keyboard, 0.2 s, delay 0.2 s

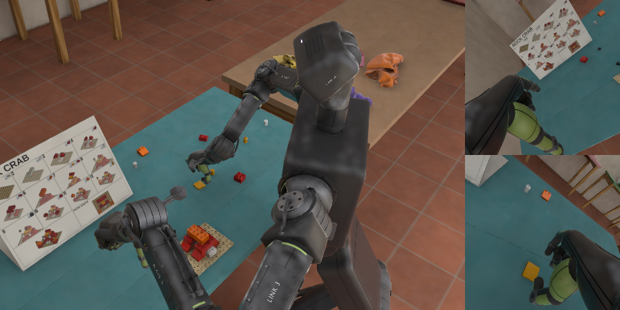R -79 1121 1177, 0 100 0, -65 0 76, 26, tips 16 18 107, 16 76 107, 6 44 74, -10 40 66, -22 39 60. L -203 829 637, 0 100 0, 76 0 -65, 72, tips 15 12 123, 15 -105 124, 6 -44 74, -10 -40 66, -22 -40 59. Base. Camera 1164, 2 65 76, 100 -4 0

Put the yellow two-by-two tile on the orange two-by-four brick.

R> x1 L> x1
